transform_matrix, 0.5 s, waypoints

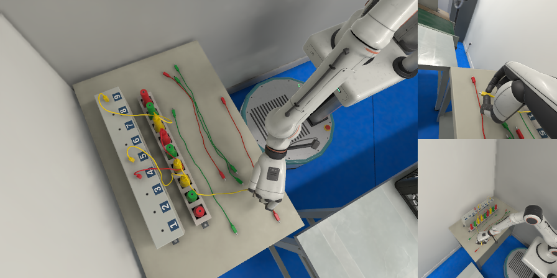R 577 326 45, 2 17 -98, 62 77 15, 0, tips 25 52 154, 26 79 156, 9 65 89, -14 61 79, -31 59 72. Base. Camera 849 273 891, -20 -25 -95, -89 45 7
matrix: -0.785 0.619 0.017 0.577 0.612 0.771 0.173 0.326 0.094 0.146 -0.985 0.045; gripper: 0.000; thumb: 0.025 0.052 0.154; index: 0.026 0.079 0.156; middle: 0.009 0.065 0.089; ring: -0.014 0.061 0.079; little: -0.031 0.059 0.072
base: 0.000 0.000 0.000

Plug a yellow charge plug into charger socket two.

matrix: -0.721 0.625 0.299 0.662 0.661 0.750 0.027 0.321 -0.208 0.217 -0.954 0.090; thumb: 0.029 0.075 0.142; index: 0.031 0.057 0.144; middle: 0.009 0.065 0.088; ring: -0.014 0.062 0.079
